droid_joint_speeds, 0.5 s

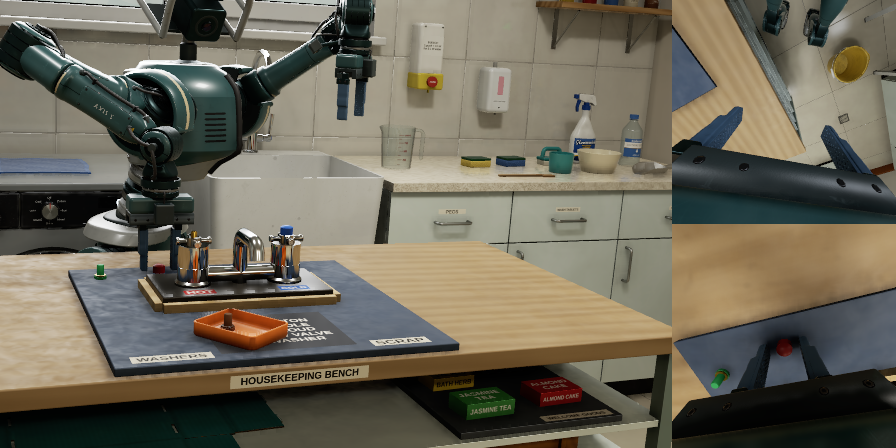R joints 39 122 -63 125 101 -61 57, 229 -491 29, 0 1 -100, 77 63 0, 42. L joints 126 10 -95 80 -56 97 -110, 417 -9 277, 0 0 -100, 0 100 0, 110. Torso joints 341. Base. Camera 1015 -1974 458, -29 93 -20, 95 31 6

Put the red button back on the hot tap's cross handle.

[-0.01, -0.01, -0.01, 0.00, -0.01, 0.01, 0.00, 1.00, 0.00, 0.00, 0.00, 0.00, 0.00, 0.00, 0.00, 0.00, 0.000, 0.000, 0.000, 0.000]
